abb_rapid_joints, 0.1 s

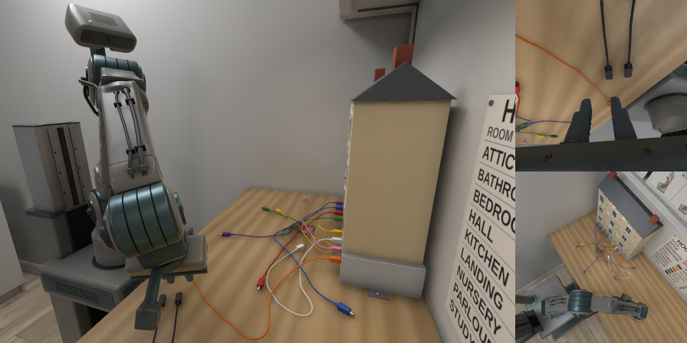R joints 27 27 -13 97 20 92 -163, 412 -188 963, -27 54 -79, -90 -45 0, 23. Torso joints 435. Base. Camera 680 -521 1268, -31 91 -26, 95 32 -2
MoveAbsJ [26.8,27.4,-13.3,97.4,19.6,91.6,-162.7], vmax, fine, tool0;
g_MoveTo 22.7;
Set_torso [434.7];
Set_base [0.0,0.0,0.0];

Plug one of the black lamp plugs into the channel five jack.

MoveAbsJ [27.5,29.4,-12.7,98.2,17.9,89.5,-166.1], vmax, fine, tool0;
